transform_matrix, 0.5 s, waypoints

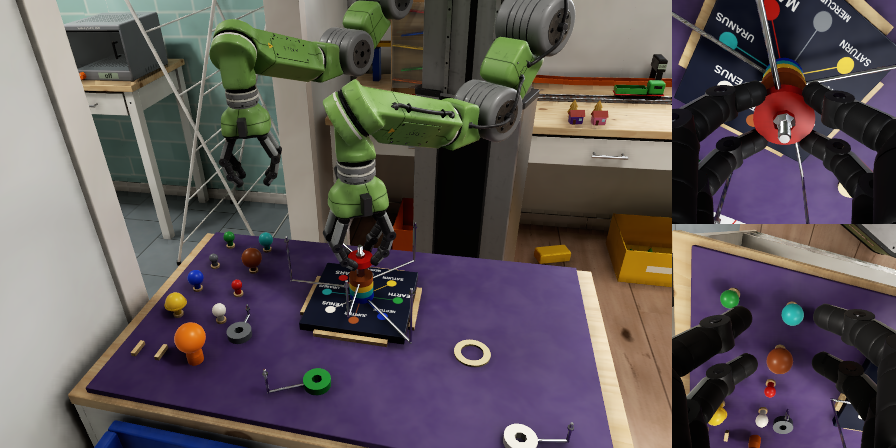R 438 -238 953, 0 0 -100, -58 82 0, 39, tips 19 -28 147, 18 27 147, -18 28 147, -18 -28 147. L 501 55 898, 0 0 -100, -80 61 1, 22, tips 19 19 146, 18 -19 146, -18 -19 146, -18 19 146. Base. Camera 1110 465 1408, -68 -51 -52, -57 82 -6
right matrix: -0.815 -0.579 0.003 0.438 -0.579 0.815 0.000 -0.238 -0.002 -0.001 -1.000 0.953; gripper: 0.039; thumb: 0.019 -0.028 0.147; index: 0.018 0.027 0.147; middle: -0.018 0.028 0.147; ring: -0.018 -0.028 0.147
left matrix: -0.606 -0.795 -0.004 0.501 -0.795 0.606 0.004 0.055 -0.001 0.005 -1.000 0.898; gripper: 0.022; thumb: 0.019 0.019 0.146; index: 0.018 -0.019 0.146; middle: -0.018 -0.019 0.146; ring: -0.018 0.019 0.146
base: 0.000 0.000 0.000

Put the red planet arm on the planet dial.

right matrix: -0.815 -0.579 0.002 0.439 -0.579 0.815 0.000 -0.238 -0.002 -0.001 -1.000 0.953; ring: -0.018 -0.027 0.147
left matrix: -0.606 -0.795 -0.002 0.501 -0.795 0.606 0.003 0.055 -0.001 0.003 -1.000 0.869; gripper: 0.008; index: 0.018 -0.018 0.145; middle: -0.018 -0.018 0.145
